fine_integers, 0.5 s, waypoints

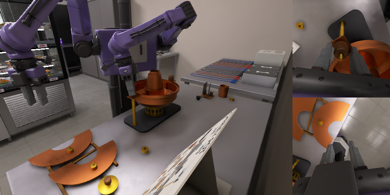R 378 -439 224, 0 0 -100, -44 -90 0, 36. L 362 -78 197, 6 17 -98, -94 35 0, 42. Base. Camera 983 -265 455, -84 35 -41, 39 92 -2
37750,-43922,22410,30598,-7088,12,3588,36207,-7784,19696,-17056,24531,1597,4208,0,0,0

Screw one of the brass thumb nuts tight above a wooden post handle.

37759,-43901,22426,30597,-7088,11,3588,36384,-6979,22973,-17451,24296,1542,4208,15,0,-1
